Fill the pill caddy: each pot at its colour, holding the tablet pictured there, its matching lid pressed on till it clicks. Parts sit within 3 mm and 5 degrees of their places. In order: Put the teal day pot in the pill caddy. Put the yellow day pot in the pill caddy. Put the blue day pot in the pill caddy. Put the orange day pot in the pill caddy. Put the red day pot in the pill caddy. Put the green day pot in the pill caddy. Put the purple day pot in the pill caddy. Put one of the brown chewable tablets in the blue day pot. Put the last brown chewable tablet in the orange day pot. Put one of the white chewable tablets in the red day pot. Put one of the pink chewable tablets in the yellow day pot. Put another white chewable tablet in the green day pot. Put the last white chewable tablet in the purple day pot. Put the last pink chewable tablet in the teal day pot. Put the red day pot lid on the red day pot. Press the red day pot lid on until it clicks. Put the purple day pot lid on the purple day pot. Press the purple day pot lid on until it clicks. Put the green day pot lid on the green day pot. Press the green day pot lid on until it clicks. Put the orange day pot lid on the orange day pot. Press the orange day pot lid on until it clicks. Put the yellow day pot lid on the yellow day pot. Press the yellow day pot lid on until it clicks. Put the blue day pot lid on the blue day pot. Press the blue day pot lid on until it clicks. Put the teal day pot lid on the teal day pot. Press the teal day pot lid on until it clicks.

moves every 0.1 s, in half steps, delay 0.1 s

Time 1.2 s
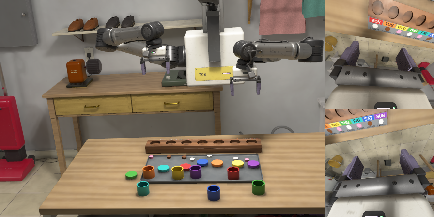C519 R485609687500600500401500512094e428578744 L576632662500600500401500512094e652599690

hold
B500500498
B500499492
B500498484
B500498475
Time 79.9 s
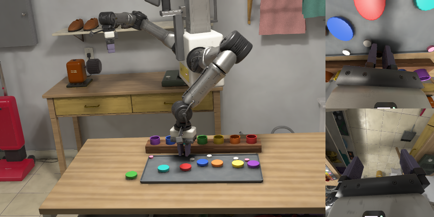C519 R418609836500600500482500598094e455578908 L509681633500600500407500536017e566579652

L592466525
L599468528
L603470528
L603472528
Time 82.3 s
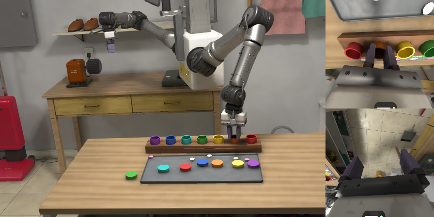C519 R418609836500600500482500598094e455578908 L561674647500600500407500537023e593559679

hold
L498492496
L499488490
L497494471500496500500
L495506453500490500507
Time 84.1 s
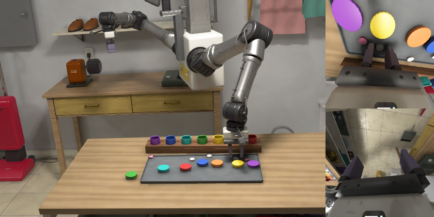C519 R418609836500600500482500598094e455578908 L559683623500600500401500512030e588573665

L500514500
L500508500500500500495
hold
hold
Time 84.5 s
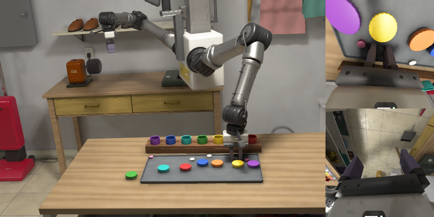C519 R418609836500600500482500598094e455578908 L559687623500600499401500512019e587575664

L500500500500500500495
hold
L500500500500500500495
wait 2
L500488500
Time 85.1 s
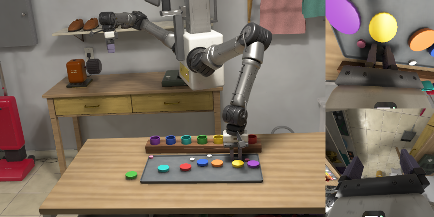C519 R418609836500600500482500598094e455578908 L559687624500600499401500512018e587575664

L502476500
L509466509
L518460522
L533454542
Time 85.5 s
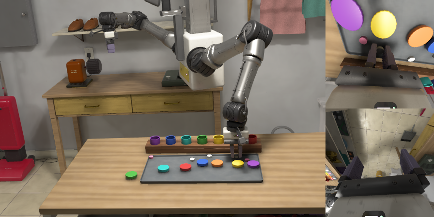C519 R418609836500600500482500598094e455578908 L560682624500600499401500512018e589572666

L550450558
L560452569
L562458574
L553474567502500500500e494448552
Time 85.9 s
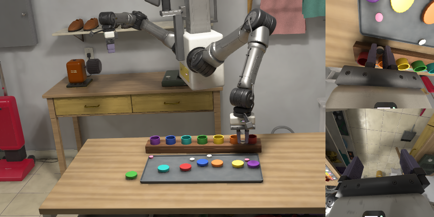C519 R418609836500600500482500598094e455578908 L569672636500600499401500512018e596562680

L542492553e443440509
L525506529e443462487
L513514512e476492485
L505512505e495504489
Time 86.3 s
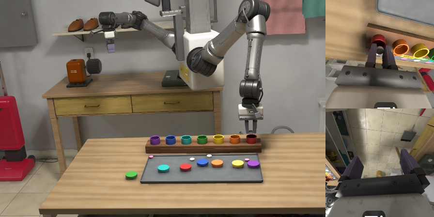C519 R418609836500600500482500598094e455578908 L578669647500600500401500512018e590551686

Le500502496
hold
hold
L500508500
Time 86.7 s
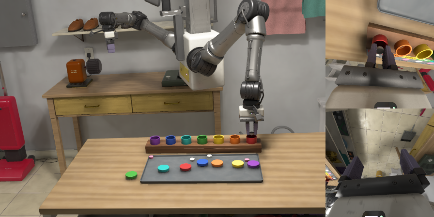C519 R418609836500600500482500598094e455578908 L579671647500600500401500512018e590552684

L500516500
L500516500
L500510500500498500510
L500506500500498498506
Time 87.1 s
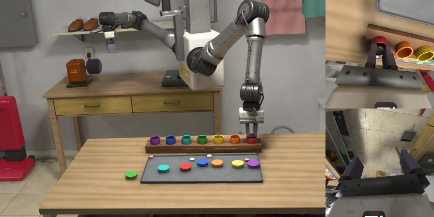C519 R418609836500600500482500598094e455578908 L579673647500600500401500512018e589553682

hold
L500500500
hold
hold
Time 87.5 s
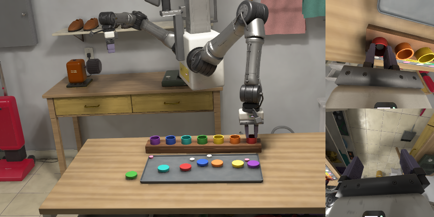C519 R418609836500600500482500598094e455578908 L579674647501600500401501511024e588554681

hold
hold
L498492496
L495488487500500502504
L488494466
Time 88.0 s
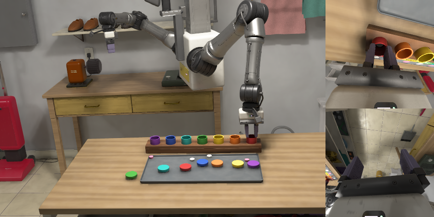C519 R418609837500600500482500598094e455578908 L579673647500600500401500511024e588553681

L480506443
L471520422
L466530411
L469534418
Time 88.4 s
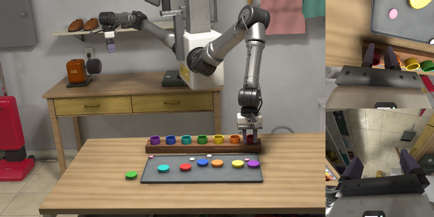C519 R418609836500600500482500598094e455578908 L574675633500600500401500511028e589558677

L476534433
L483530458
L490522479
L497512492
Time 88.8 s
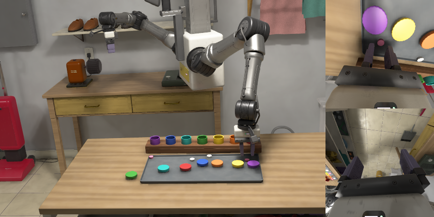C519 R418609836500600500482500598094e455578908 L569682621500600500401500511028e586569666

hold
hold
hold
L502510500500502500495
L502518500
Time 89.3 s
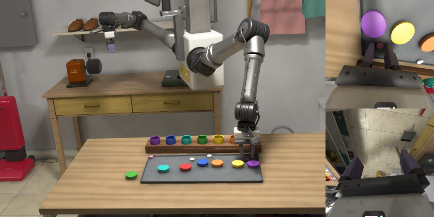C519 R418609836500600500482500598094e455578908 L569683620500600500401500511028e585570665

L500518500
L500514500
L500510500500500500495
hold
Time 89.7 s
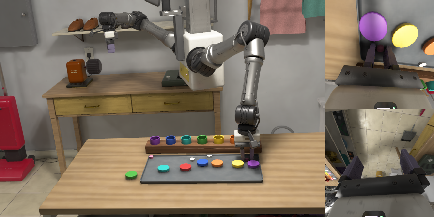C519 R418609836500600500482500598094e455578908 L569686620500600500401500512023e585572664

hold
L500498500500500500495
hold
hold
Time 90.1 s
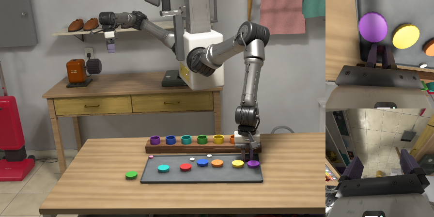C519 R418609836500600500482500598094e455578908 L569687620500600500401500512017e585573663

hold
L500492500500500500495
L500480502
L495466507
L488456517
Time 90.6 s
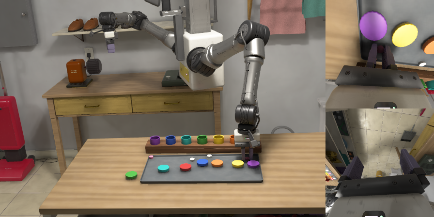C519 R418609836500600500482500598094e455578908 L569685621500600500401500512016e585571665

L472454537
L459458558e467442524
L449466573e455438523
L443472578e451444521
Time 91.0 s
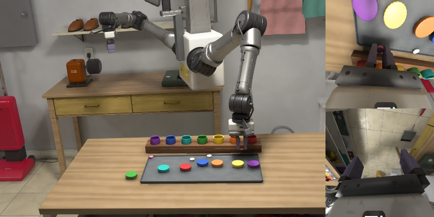C519 R418609836500600500482500598094e455578908 L564675628500600500401500512016e582561670

L442476580e448450518
L445482578e442454517
L452488569e440464511
L462496554e445476504
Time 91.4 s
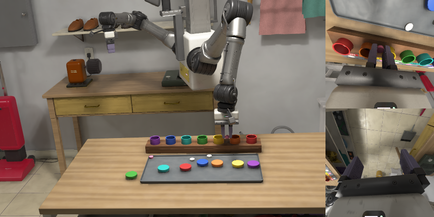C519 R418609836500600500482500598094e455578908 L552670645500600500401500512016e570549674

L476504533e458490495
L488510519e473500491
L495508507e487504492
Le496502498
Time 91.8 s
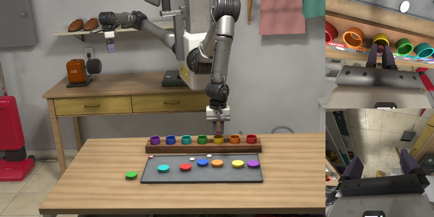C519 R418609836500600500482500598094e455578908 L546670654500600500401500512016e560546674

hold
L500500500
hold
L500508500
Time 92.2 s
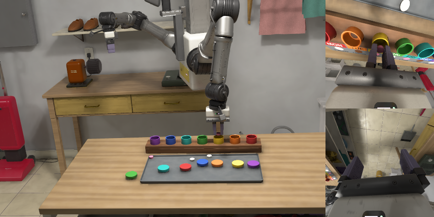C519 R418609836500600500482500598094e455578908 L546671654500600500401500512016e559546673

L500514498
L500514498
L500510500500500498510
L500506500500500500506
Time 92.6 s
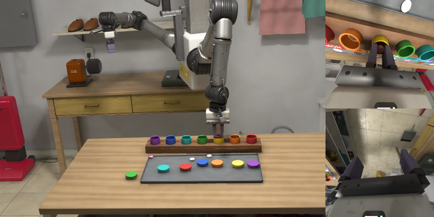C519 R418609836500600500482500598094e455578908 L546673654500600500401500512016e557548671

hold
hold
hold
hold
